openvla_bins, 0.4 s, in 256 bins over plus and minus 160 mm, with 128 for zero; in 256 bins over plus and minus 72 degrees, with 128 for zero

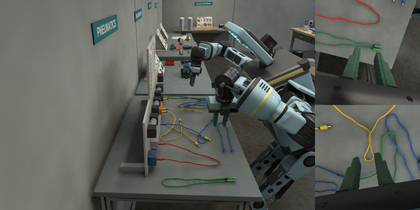R 229 -143 1686, -14 91 40, -4 -41 91, 26. L 251 73 1019, 2 79 62, 100 -1 -2, 26. Base. Camera 761, -2 -91 -40

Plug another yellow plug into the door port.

105 170 99 132 182 161 59 128 128 128 128 128 128 59 128 128 128
